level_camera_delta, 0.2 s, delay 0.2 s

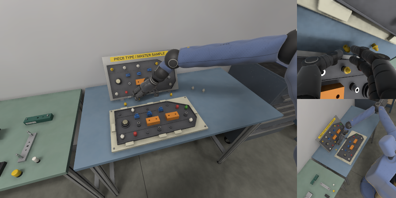R -63 577 644, -51 83 22, -73 -28 -62, 16, tips 0 -20 177, 15 18 178, -15 18 178. Head -2 43. Camera 596, 0 69 73, 100 0 0

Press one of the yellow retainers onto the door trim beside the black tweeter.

R497512501500500500501t500500500i500500500m500500500
